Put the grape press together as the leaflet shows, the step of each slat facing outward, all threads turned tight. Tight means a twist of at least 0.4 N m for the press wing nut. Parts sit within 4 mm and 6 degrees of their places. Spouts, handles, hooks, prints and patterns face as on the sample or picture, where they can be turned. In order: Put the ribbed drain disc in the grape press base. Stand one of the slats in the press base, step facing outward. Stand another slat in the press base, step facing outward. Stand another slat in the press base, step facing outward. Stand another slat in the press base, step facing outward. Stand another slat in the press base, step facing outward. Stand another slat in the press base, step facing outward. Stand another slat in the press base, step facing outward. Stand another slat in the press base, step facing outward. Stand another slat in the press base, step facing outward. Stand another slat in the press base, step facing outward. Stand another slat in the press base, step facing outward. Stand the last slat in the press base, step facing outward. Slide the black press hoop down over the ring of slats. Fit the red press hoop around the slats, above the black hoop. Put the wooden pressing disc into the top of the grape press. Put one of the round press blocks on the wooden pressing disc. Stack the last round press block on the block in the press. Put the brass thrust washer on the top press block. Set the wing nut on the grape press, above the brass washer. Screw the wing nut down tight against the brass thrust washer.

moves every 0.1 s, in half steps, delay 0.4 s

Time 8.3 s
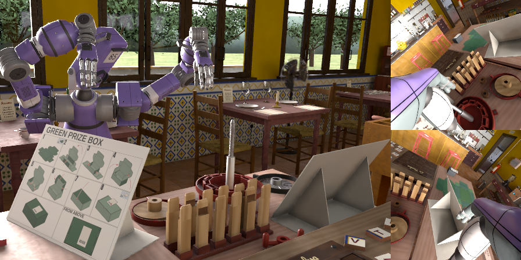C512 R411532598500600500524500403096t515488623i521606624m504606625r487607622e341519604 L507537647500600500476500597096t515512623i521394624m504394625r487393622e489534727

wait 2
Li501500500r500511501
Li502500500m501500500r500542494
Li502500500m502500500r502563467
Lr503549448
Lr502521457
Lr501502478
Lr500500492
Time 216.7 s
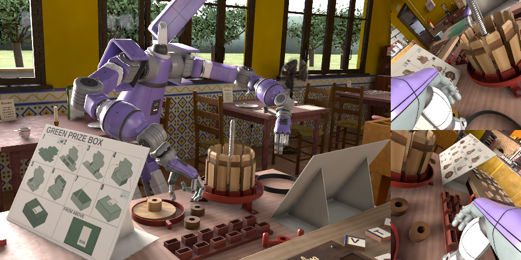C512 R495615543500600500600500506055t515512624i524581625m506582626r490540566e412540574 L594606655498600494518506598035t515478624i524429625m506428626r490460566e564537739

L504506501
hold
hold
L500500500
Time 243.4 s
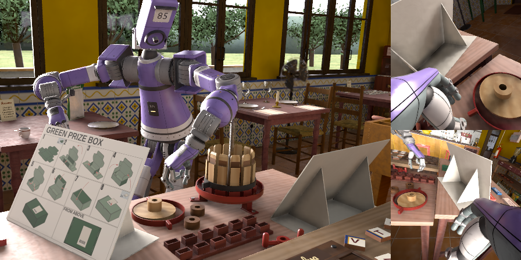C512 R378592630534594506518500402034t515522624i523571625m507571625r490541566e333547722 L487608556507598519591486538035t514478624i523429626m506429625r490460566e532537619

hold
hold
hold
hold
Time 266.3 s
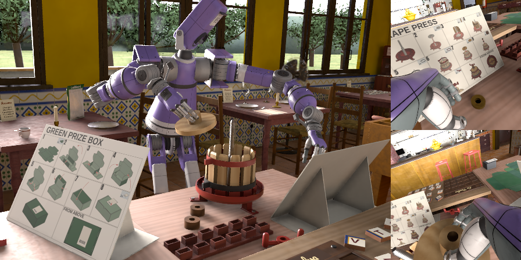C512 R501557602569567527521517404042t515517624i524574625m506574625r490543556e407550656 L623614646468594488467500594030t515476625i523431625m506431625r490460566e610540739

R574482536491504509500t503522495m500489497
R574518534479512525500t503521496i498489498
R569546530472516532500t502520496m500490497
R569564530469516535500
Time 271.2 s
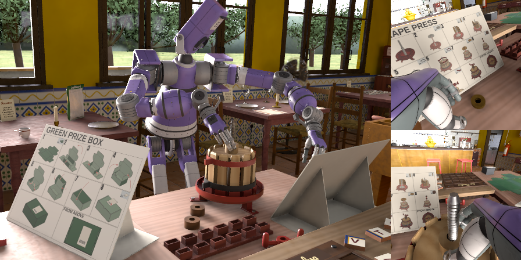C512 R537591619551586504508500400042t516517624i523574626m507574625r490543556e436562649 L623615647468594489467500594030t515476625i523431625m506431625r490460566e611541741

Rt501519497e505520489 Le503522508
Rt501518497m500492498e503516492 Le503518506
R500502500e503512495 L500500500e503514504
Re502508498 L500502500e500508502
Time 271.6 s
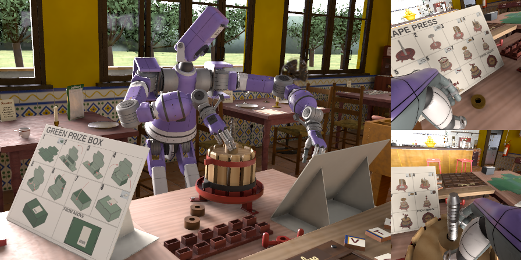C512 R537591619551586504508500400042t516517624i524574626m507574625r490543556e437568645 L623614647468594488466500594030t515476625i523431625m506431625r490460566e613546743

Rt501520496
hold
L500500500
hold
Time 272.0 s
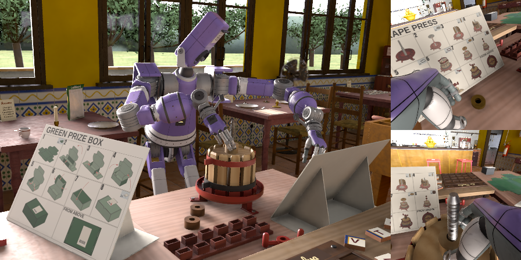C512 R537591619551586504508500400042t516517624i524574626m507574625r490543556e438572644 L623614646468594488467500594030t515476625i523431625m506431625r490460566e614550745

hold
Rt500511499i499494499m500495499
Rt500501500i500499500m500499500
R500500500t500499500i500501500m500501500
R498496500t500499500i500502500m500502500
R494484501t500498500i500502500m500502500
R488470498t500498500i500502500m500503500
R466462491t500493500i500509500m500508500r500499503
R443466482500500502500t499489500i500513500m500512500r500498506
R423494473499500504500t499491500m500511500r500497507e428488508
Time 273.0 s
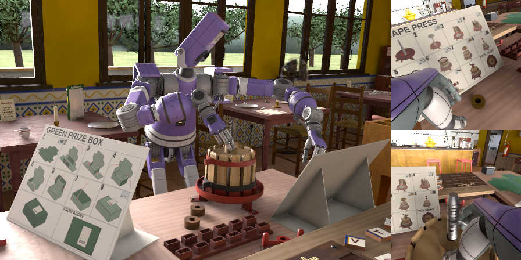C512 R537591619551586504508500400046t516515625i524576626m507576626r490543556e438572644 L623615647468594488467500594030t515476625i523431625m506431625r490460566e614551745

R412524466499500504500r500499505e416496518
R412540464501500504500r500499504
R412544462501500504500
R420550461501500504500
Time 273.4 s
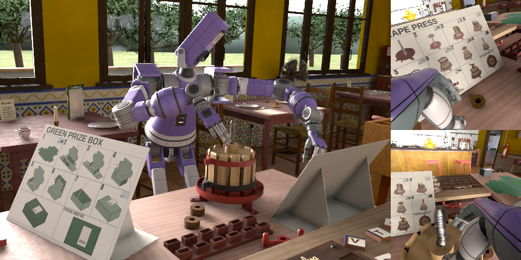C512 R530584617550586504508500400062t516508625i524585626m507584626r490542559e432569643 L623615647468594488467500594030t515476625i523431625m506431625r490460566e614551745

R431560457501500504500
R461574453499500506500
R491586451499500506500e509522505
R513592450e530528496
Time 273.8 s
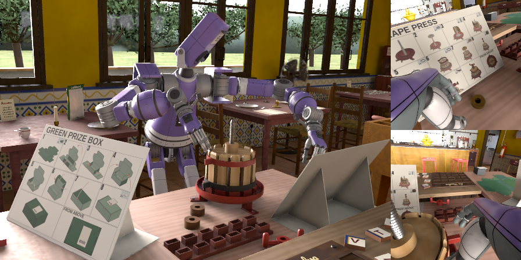C512 R511591609548588503508500400072t515503625i524590626m507590626r490540565e414569649 L623615646468594488467500594030t515476625i523431625m506431625r490460566e614551745

R521592448499500504500e541532492
R521590448
R519578451499502504500
R515558463
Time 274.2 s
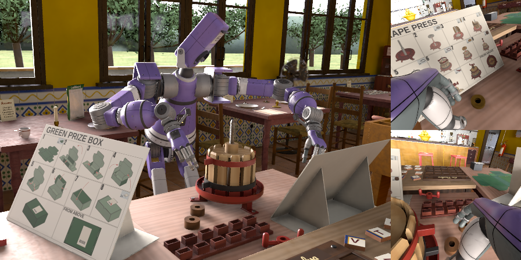C512 R501607600544590504509500400072t515503625i524590626m507590626r490540566e409573653 L623615647468594488467500594030t515476625i523431625m506431625r490460566e614551745

R511538476
R504520487
hold
R500500500500500502500
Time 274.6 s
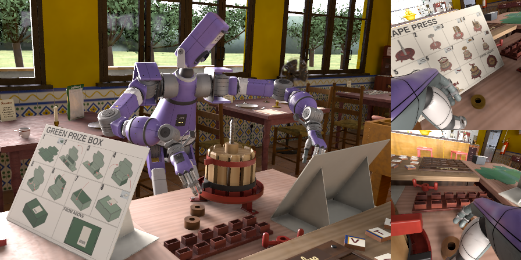C512 R505626588542591504509500400072t515503625i524590626m507590626r490540566e418580651 L623615646468594488467500594030t515476625i523431625m506431625r490460566e614551745

hold
hold
R500516502
R500530502
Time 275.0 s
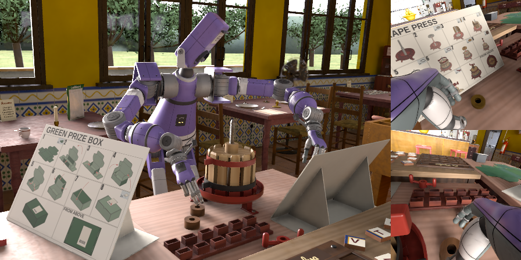C512 R506631585541591503508500400072t515503625i524590626m507590626r490540566e422582651 L623615647468594488467500594030t515476625i523431625m506431625r490460566e614551745

R500540502
R500540500
R500540500
R500530500
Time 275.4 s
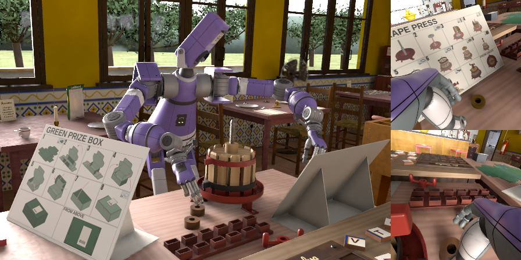C512 R506632585540591503508500400072t515503625i524590626m507590626r490540566e422582651 L623615647468594488467500594030t515476625i523431625m506431625r490460566e614551745

R498518500
hold
R500500500
hold
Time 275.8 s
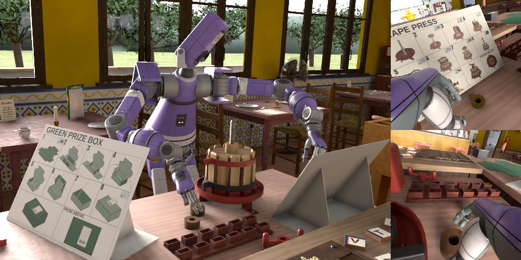C512 R506641585540591504508500400072t515503625i524590626m507590626r490540566e424586652 L623615647468594488467500594030t515476625i523431625m506431625r490460566e614551745

Rt500502500i500499500m499497500
Rt500507500i500494500m499492500
Rt500511500i500490500m500488500
Rt500511500i500490500m500488500
Rt500510500i500490500m500494500
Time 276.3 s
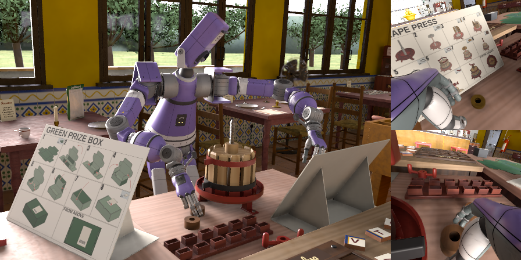C512 R506643586540591503508500400072t515503625i524590626m507590626r490540566e424587653 L623615647468594488467500594030t515476625i523431625m506431625r490460566e614551745

Rt500502500i500495500m500495500
Rt500504499i499496499m500495499
Rt502522495i499489497m500488496r500501498
Rt503539489i498482496m499482494r500500497
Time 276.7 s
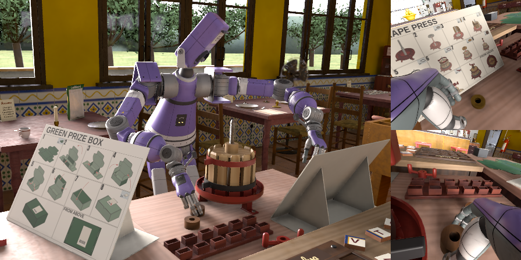C512 R506643586540591503508500400049t515514625i524579626m506577626r490540566e424587653 L623615647468594488467500594030t515476625i523431625m506431625r490460566e614551745

Rt504543486i498480496m499480493r500500497
Ri498479495m500478492r500500497
Rt503538488i498480495m500480493r500500497
R500498500t502532491i498484497m500483495r500500497
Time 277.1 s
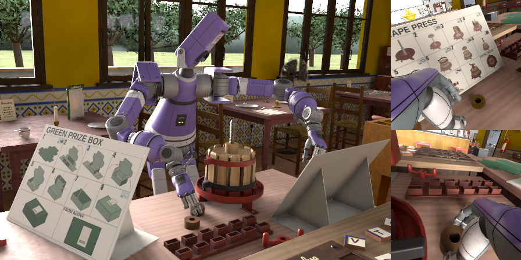C512 R506643586540591503508500400044t515516624i524575625m506575625r490540565e424587653 L623615647468594488467500594030t515476625i523431625m506431625r490460566e614551745

R500484500t501524495i498488498m500487497r500500497e495488495
R500464500t500517497i499491499m500490498r500501497e491480491
R500436500t500512498i499493499m500492498e484472490
R500414500t500509498i499495499m500493498r500501498e484466488
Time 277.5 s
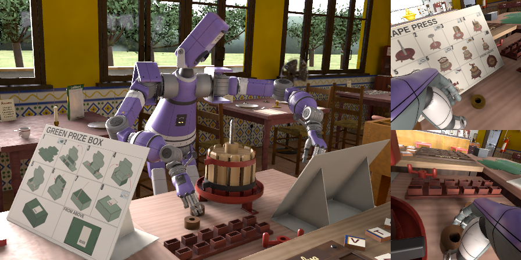C512 R506643586540591503508500400043t515517624i524575625m506574625r490540561e424587653 L623615647468594488467500594030t515476625i523431625m506431625r490460566e614551745

R500398500t500508499i499496500m500494499r500501499e484458486
R500392500t501514498i499494499m500493498r500502499e488456486
R500392500t501522496i499491498m500489497r500501500e492454485
R500392502t502529494i499487498m500486496e494454485
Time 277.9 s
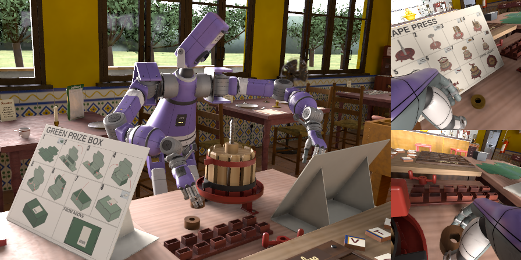C512 R506633585540591503508500400045t515515624i524575626m506575626r490541557e422583651 L623615646468594488467500594030t515476625i523431625m506431625r490460566e614551745

R503390504i499488498e500454484
R507392507e506456485
R514394514t502524495r499500499e512456486
R524398525t501521496i498490498m499488497e518456485
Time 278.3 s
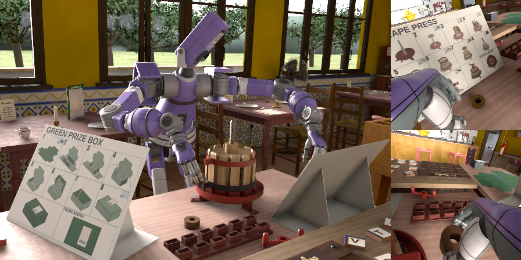C512 R506610585540591503508500400044t515515624i524575625m506574625r490543556e420574648 L623615646468594488467500594030t515476625i523431625m506431625r490460566e614551745

R533402536t501519497i498491498m499489497e526456484
R541410543t501517497i498492498m500490497
R547418548i499493499
R555424557t501518497i499492499
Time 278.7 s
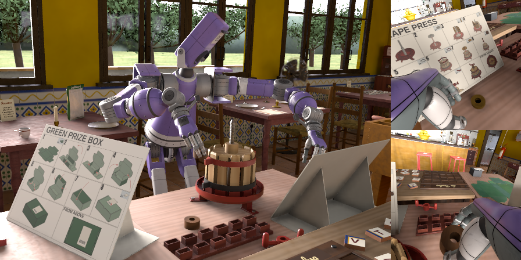C512 R508586588541591503508500400044t515516624i525575626m507574626r490543556e421564645 L623615646468594488467500594030t515476625i523431625m506431625r490460566e614551745

R560436564t501522496i499491499m500489497
R562450568i499490498
R569468573t501521496e562472495
R567486571t501520496i499491498e558480498
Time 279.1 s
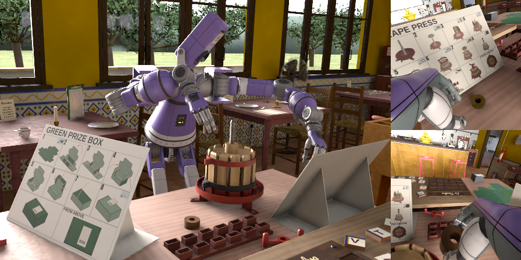C512 R517567598540591503508500400044t515515624i524575625m506574626r489543556e428555642 L623615647468594488467500594030t515476625i523431625m506431625r490460566e614551745

R550498553e544490500
R533506536e528498500
R516502516
Rt502522496
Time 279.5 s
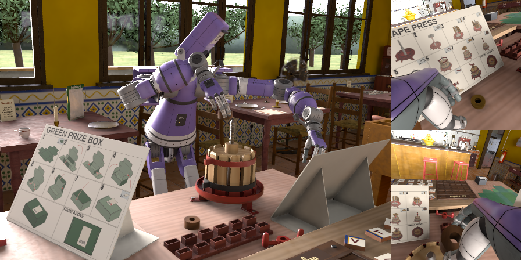C512 R532558613540591503508500400044t515516624i524574625m506574626r489543556e441548640 L623614646468594488467500594030t515476625i523431625m506431625r490460566e614551745

hold
hold
R500506498
R502512498
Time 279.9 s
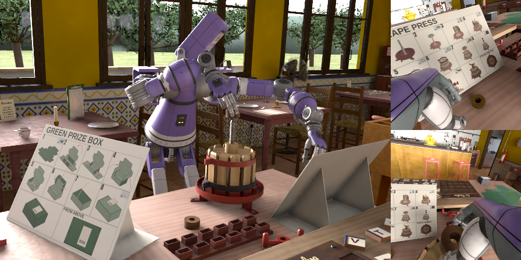C512 R538558619540591503508500400044t515516624i524574625m506574626r489543556e448547639 L623615647468594488467500594030t515476625i523431625m506431625r490460566e614551745

R501516496
R502518498
R500520498
R500522500
R500522500
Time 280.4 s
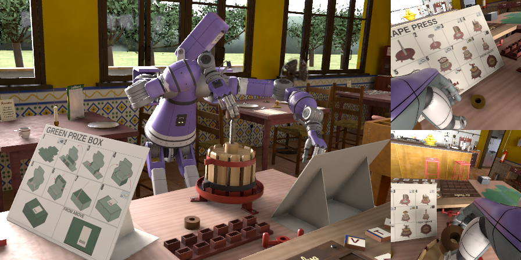C512 R538560619540591503508500400044t515516624i524575625m506574626r489543556e448548639 L623615647468594488467500594030t515476625i523431625m506431625r490460566e614551745

R500522500
R500520500
R500516500
hold
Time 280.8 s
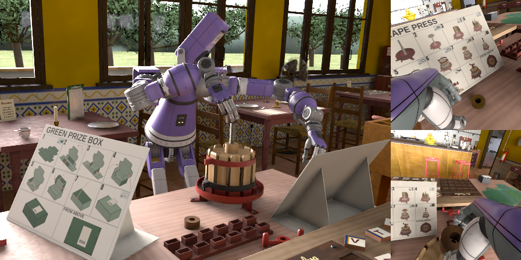C512 R538564618540591503508500400044t515516624i524575625m506574626r489543556e447550639 L623615647468594488467500594030t515476625i523431625m506431625r490460566e614551745

hold
R500500500
hold
R500502500
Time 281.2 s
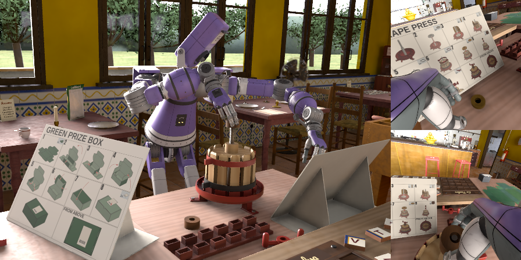C512 R538568618540591503508500400044t515516624i524575625m506574626r489543556e446553640 L623615647468594488467500594030t515476625i523431625m506431625r490460566e614551745

R500514500
R500530500
R500548500
R500556500
R500552500e488524504
R500540500e492518503
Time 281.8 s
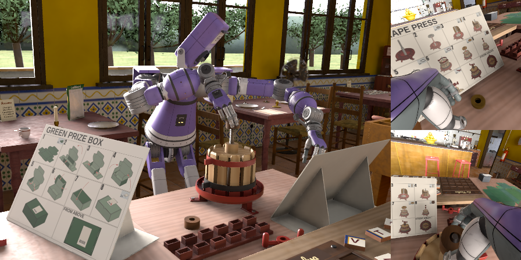C512 R538569618540591503508500400044t515516624i524575625m506574626r489543556e446554640 L623615647468594488467500594030t515476625i523431625m506431625r490460566e614551745

R500526500e492510501
R500520500e494508501
R500508500
hold
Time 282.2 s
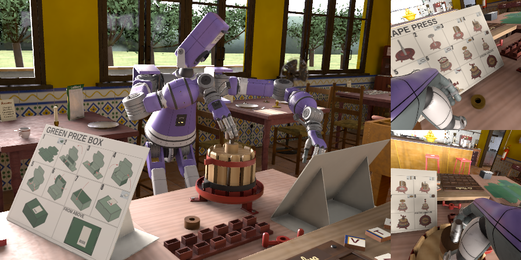C512 R538580618540591504508500400044t515516624i524575625m506574626r489543556e444560640 L623615646468594488467500594030t515476625i523431625m506431625r490460566e614551745

R500502500
hold
Rt501517497i499492499m500491498 L500502498
Rt500506500i499497500m500497500 L494504489501504494500
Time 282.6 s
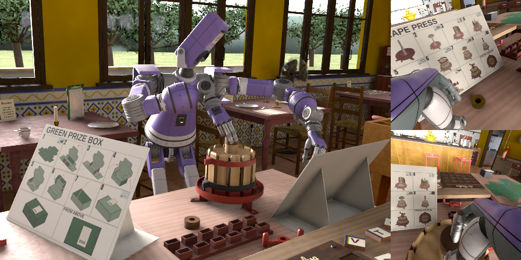C512 R538584618541591503508500400044t516516624i524575625m506574625r489543556e443562641 L623615647468594488467500594030t515476625i523431625m506431625r490460566e614551745

R500500500t500499500i500501500m500501500 L486508474502508488500
R500498500t500499500i500501500m500501500 L473514451505516479500
R498496498t500499500i500502500m500502500 L462522433508522471500
R496482499t500498500i500502500m500502500 L455524426507524467500
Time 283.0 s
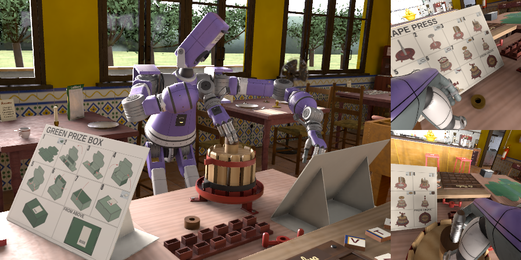C512 R538585618540591503508500400044t516515624i524575625m506574625r489543556e444562641 L623615646468594488467500594030t515476625i523431625m506431625r490460566e614551745

R487468496t500495500i500506500m500508500r500499502 L457524429508524469500
R467462485t499491500i500511500m500512500r500499505 L468518446504518475500
R447472467t499492500i499511500m500511500r501499505 L479512465504512483500e484492458
R433504453r501499506 L490504483
